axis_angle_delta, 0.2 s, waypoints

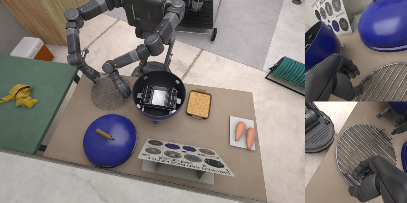R 539 -225 76, -4 -39 -92, -7 92 -38, 24, tips 15 28 124, 21 66 125, 4 66 125, -12 67 121, -28 70 110. L 594 50 74, 0 0 -100, -49 -87 0, 24, tips 15 -27 124, 21 -66 125, 4 -66 125, -12 -67 121, -27 -69 109. Base. Camera 978 461 973, -41 -20 -89, -38 92 -3

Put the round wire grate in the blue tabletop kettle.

right position: 0.0 0.2 -2.0; rotation: -0.57 0.82 0.10 0.1; gripper: 2.4; thumb: 0.0 0.0 0.0; index: 0.0 0.0 0.0; middle: 0.0 0.0 0.0; ring: 0.0 0.1 0.0; little: 0.0 0.0 0.0
left position: -0.1 0.0 -1.9; rotation: 0.09 -0.55 -0.83 0.1; gripper: 2.4; thumb: 0.0 -0.1 0.0; index: 0.0 0.0 0.0; middle: 0.0 0.0 0.0; ring: 0.0 0.0 0.0; little: 0.0 0.0 0.0
base: 0.0 0.0 0.0
